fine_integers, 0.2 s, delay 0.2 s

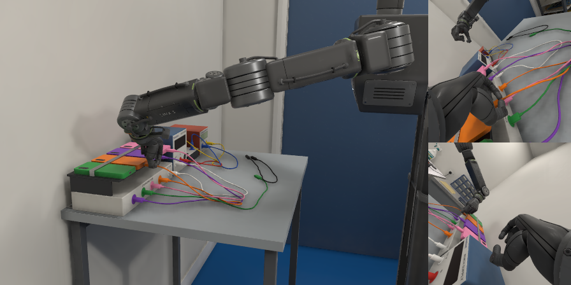R 664 -123 1030, 33 54 -77, 17 77 61, 7, tips 15 26 90, 15 53 92, 6 36 62, -9 34 55, -18 33 50. L 628 192 919, 3 -8 -100, -6 99 -9, 0, tips 15 -31 91, 15 -46 92, 6 -38 55, -8 -36 49, -18 -34 45. Base. Camera 178 1184 1255, 27 -93 -24, -96 -28 1
66417,-12253,102954,3976,26996,8995,651,1475,2560,9037,1468,5302,9184,559,3640,6230,-852,3411,5517,-1827,3322,4964,62763,19209,91878,-972,31058,-1325,0,1529,-3148,9066,1549,-4561,9246,577,-3765,5454,-835,-3569,4872,-1809,-3415,4451,0,0,0

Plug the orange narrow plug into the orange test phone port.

66455,-12252,102927,3980,26997,9006,658,1436,2580,9086,1446,5355,9205,557,3648,6201,-853,3412,5531,-1819,3319,4932,63427,19218,91960,-755,30729,-1172,0,1531,-3848,8765,1649,-3860,8845,578,-3765,5337,-832,-3657,4719,-1806,-3514,4370,26,6,-1
